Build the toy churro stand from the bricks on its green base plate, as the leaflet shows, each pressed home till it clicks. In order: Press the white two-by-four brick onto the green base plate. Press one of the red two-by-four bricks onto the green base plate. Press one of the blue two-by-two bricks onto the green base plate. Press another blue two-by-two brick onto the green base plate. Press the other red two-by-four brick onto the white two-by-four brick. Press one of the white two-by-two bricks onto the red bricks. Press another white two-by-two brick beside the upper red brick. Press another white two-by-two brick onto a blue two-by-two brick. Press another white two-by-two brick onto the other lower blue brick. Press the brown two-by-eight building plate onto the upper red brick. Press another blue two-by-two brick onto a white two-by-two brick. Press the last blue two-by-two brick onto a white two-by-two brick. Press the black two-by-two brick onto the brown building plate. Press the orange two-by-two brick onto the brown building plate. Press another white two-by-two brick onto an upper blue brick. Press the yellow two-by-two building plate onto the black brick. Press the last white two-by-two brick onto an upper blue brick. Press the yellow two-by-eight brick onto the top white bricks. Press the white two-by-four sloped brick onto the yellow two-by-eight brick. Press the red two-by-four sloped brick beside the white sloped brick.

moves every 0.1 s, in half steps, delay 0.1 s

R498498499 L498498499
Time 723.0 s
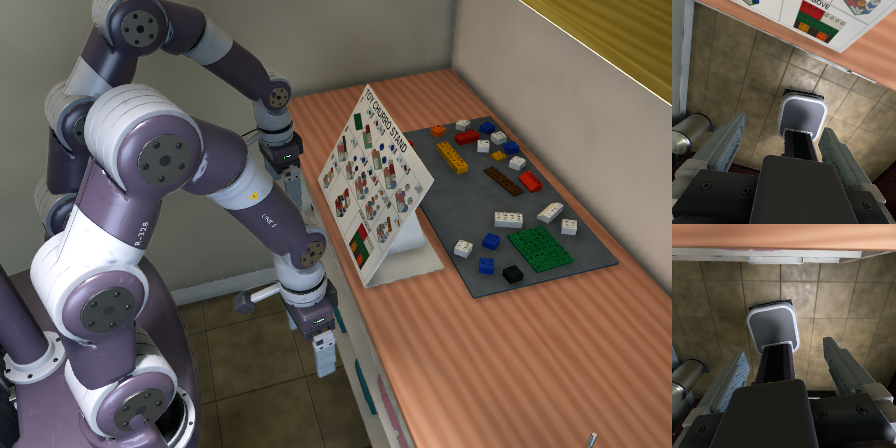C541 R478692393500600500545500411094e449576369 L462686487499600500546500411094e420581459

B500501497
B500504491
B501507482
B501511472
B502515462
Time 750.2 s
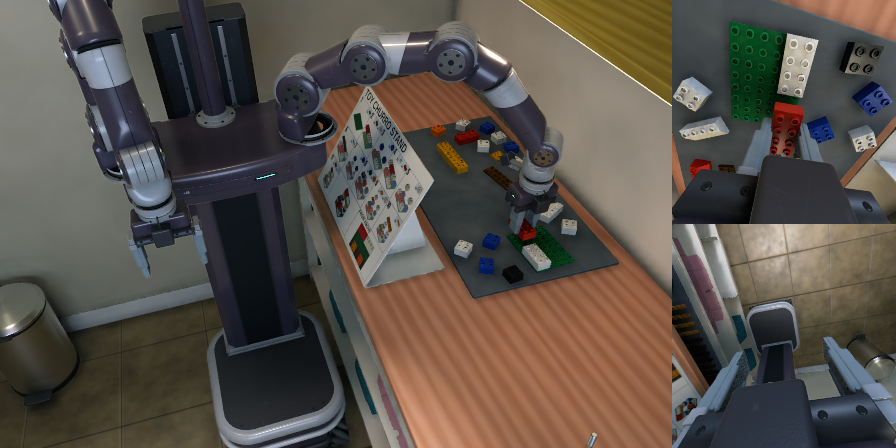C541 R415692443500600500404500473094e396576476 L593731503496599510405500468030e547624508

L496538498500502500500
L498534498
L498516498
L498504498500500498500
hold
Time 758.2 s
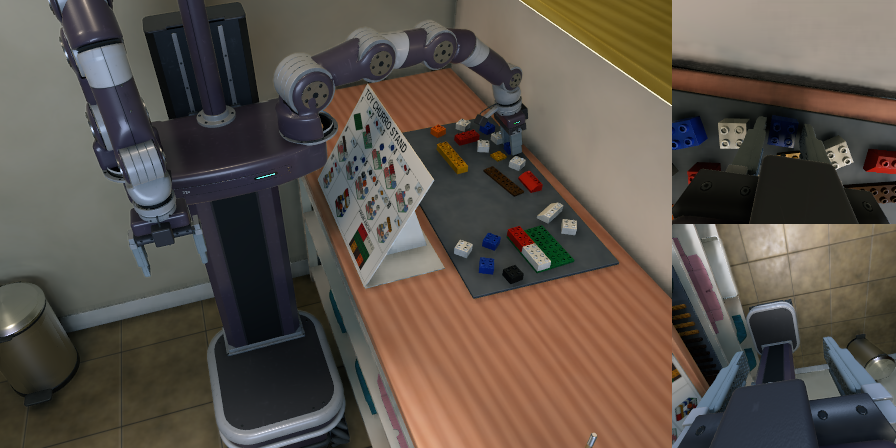C541 R415691444500600500404500473094e396576476 L608740596521598505523500403043e545646564

L498498498500500500460
L498498498500500500469
hold
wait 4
L498472500
L498450494
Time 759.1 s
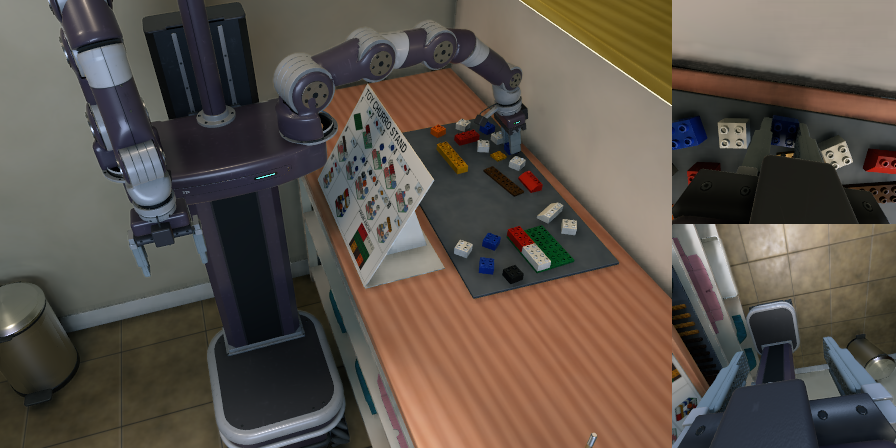C541 R415691444500600500404500473094e396576476 L608740595521598505523500403030e545646564

L501444464
L501458428500498500500
L502470402
L503482388498498500500
L503488386498498500500
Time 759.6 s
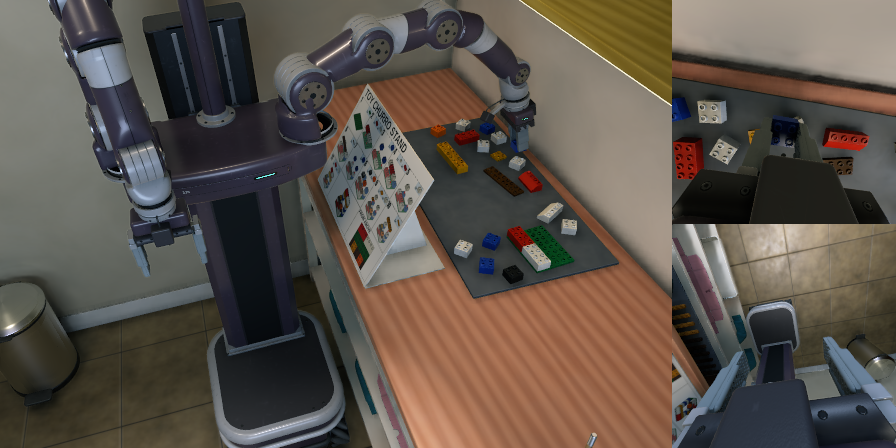C541 R415692444500600500404500473094e396576476 L609729580521598506524501403030e546632557

L503490386498498500500
L503492386498498502500
L503494386498496502500
L503494386
L503494386500498500500
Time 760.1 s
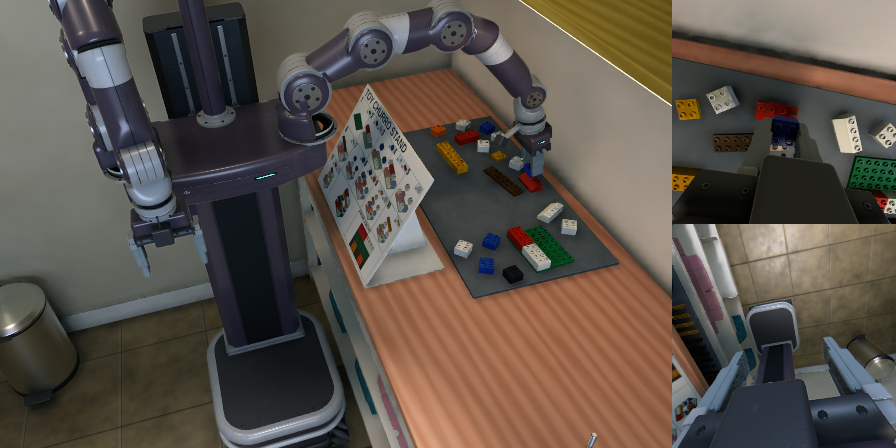C541 R415692444500600500404500473094e396576476 L611728551520598506527500404030e548625540

L505496386500498500500
L503498386498498500500
Re500500502 L503498388498498500500e507504436
L503498388498498500500
L503500388498498500500
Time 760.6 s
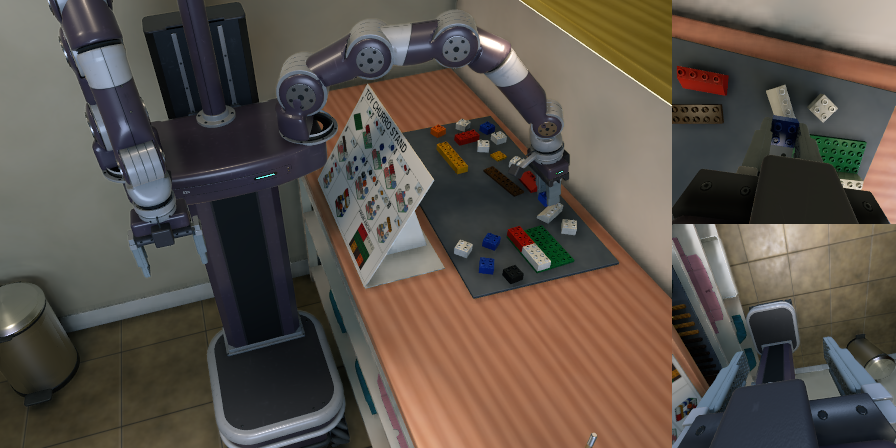C541 R415692444500600500404500473094e396576476 L613727521520598507529501404030e549624522

L503502388498498500500
L504504390498498498500
L504506396498498498500
L503510420498498500500
L500510446
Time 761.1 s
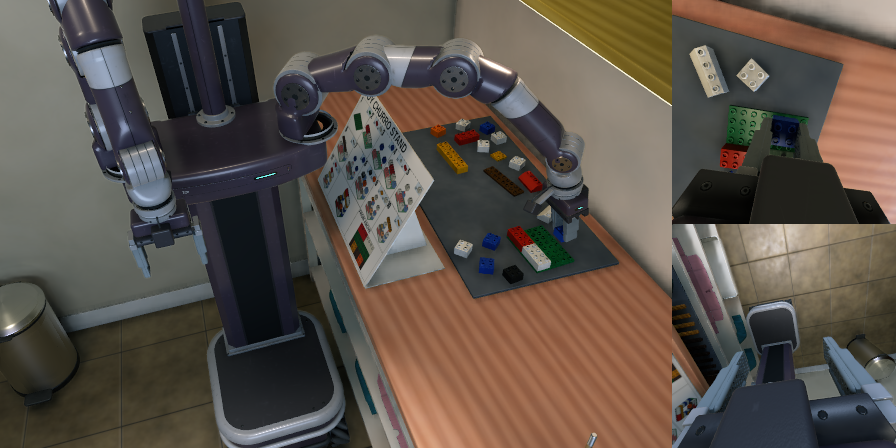C541 R415692443500600500404500473094e396576477 L615729492520598507531500405030e549631505

L499506474
hold
hold
hold
hold
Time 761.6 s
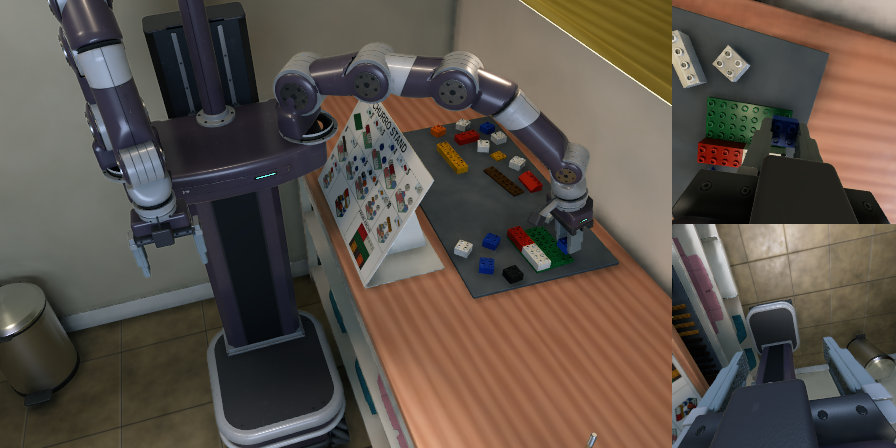C541 R415692443500600500404500473094e396576477 L615731487520598506532500405030e548636501

hold
hold
L498496504
hold
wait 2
L498518504
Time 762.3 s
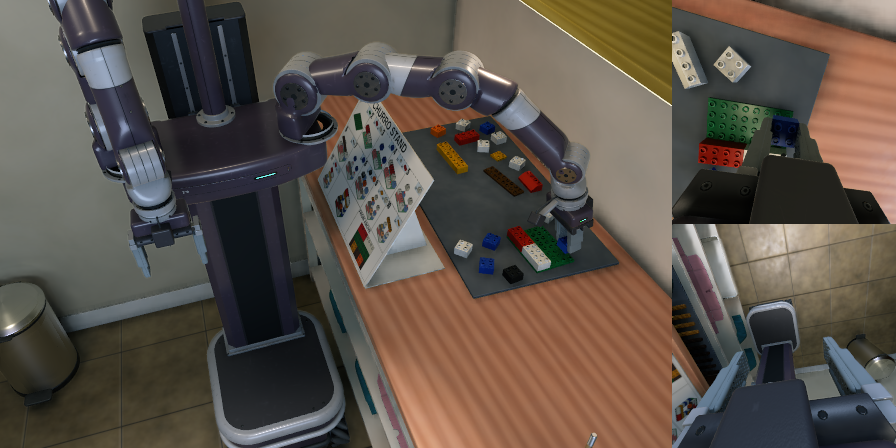C541 R415692443500600500404500473094e396576477 L615730488520598506532500405030e548635502

L498538506
L498536506500498500500
L500516502
hold
hold
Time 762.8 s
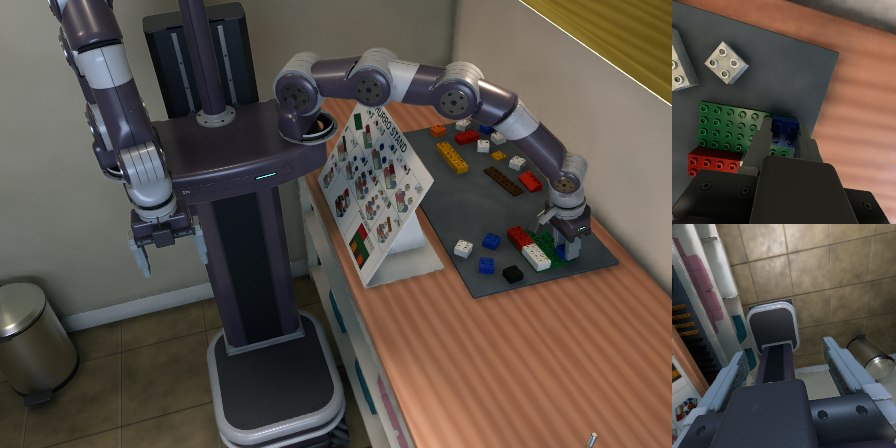C541 R415692443500600500404500473094e396576477 L615737488519598507533500405030e549641502

hold
hold
hold
L498500502
L496502500500500498500
L496504500
